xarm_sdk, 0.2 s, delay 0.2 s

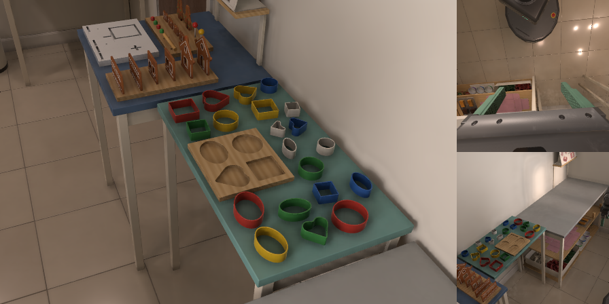R 359 217 257, 0 0 -100, -57 82 0, 110. Base. Camera 809 -108 877, -13 76 -64, 98 20 4
arm.set_servo_cartesian([358.8, 216.5, 256.6, -179.9, 0.0, -144.9])
arm.set_gripper_position(850)
base.move(0.0, 0.0, 0.0)

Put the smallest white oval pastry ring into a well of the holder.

arm.set_servo_cartesian([358.9, 217.1, 256.4, -179.9, 0.0, -144.9])
base.move(36.7, 80.3, 0.2)
